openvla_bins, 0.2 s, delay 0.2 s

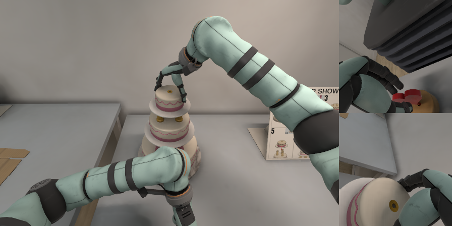R 1 -60 484, -3 79 61, -78 -40 48, 81, tips 13 -15 101, 18 93 103, 3 84 105. L 36 313 394, 0 78 62, -46 -55 69, 22, tips 13 -21 105, 17 -56 106, 3 -57 106. Base. Head 0 25. Camera 566, 0 -78 -63

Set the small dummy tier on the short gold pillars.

128 128 128 128 128 128 255 129 124 126 128 131 125 128 134 125 127 130 129 128 128 128 17 128 126 128 128 131 128 128 131 128 128 128 128 128 128
